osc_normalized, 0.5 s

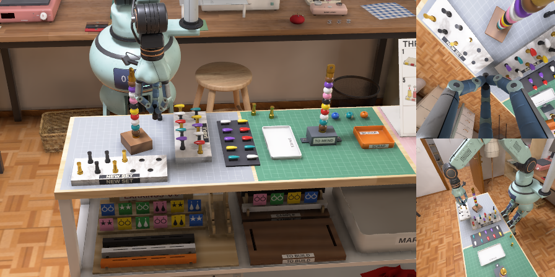R 561 72 191, 0 -1 -100, -37 93 0, 4, tips 0 -9 146, 8 5 146, -10 6 146. Base. Camera 1926 93 965, -84 8 -54, 8 100 1

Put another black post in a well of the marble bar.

[0.010, -0.234, -0.556, 0.003, 0.012, 0.047, 1.00, 0.000, 0.006, -0.003, -0.012, -0.006, -0.012, 0.013, -0.006, -0.013, 0.000, 0.000, 0.000]
